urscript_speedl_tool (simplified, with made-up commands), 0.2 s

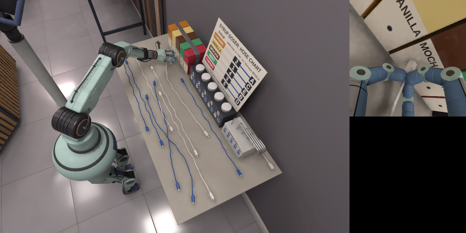R -10 1036 1089, 83 42 36, 54 -44 -72, 3, tips 0 -11 132, 5 2 128, -10 6 132. Base. Camera 1086, 0 87 49, 100 1 0

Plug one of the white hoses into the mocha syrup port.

speedl(in_tool([-0.001, 0.003, -0.004, 0.00, 0.00, 0.00]), a=5)
rq_move(255)
set_thumb([0.000, -0.012, 0.013])
set_index([0.024, 0.012, 0.024])
set_middle([-0.018, 0.011, 0.020])
set_base([0.000, 0.000, 0.00])
